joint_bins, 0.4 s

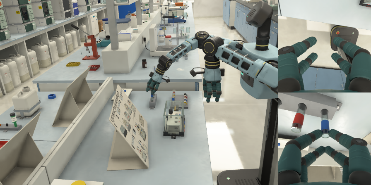R joints 108 43 -124 83 -92 45 126, 649 -253 116, 50 7 -87, -14 99 0, 10, tips 19 -11 130, 19 15 131, -19 7 128, -19 -6 128. L joints 137 73 -107 111 -67 111 -50, 382 332 317, 0 0 -100, 0 -100 0, 30, tips 19 23 131, 19 -23 131, -19 -23 131, -19 23 131. Torso joints 640. Base. Camera 629 1376 798, 5 -92 -39, -100 -2 -7

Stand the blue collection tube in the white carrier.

148 132 141 128 144 157 115 0 128 128 128 128 128 128 128 128 128 128 128 128 128 128 128 128 128 128 128 69 128 128 128 128 128 128 128 128 128 128 128 128 128 128 128 128
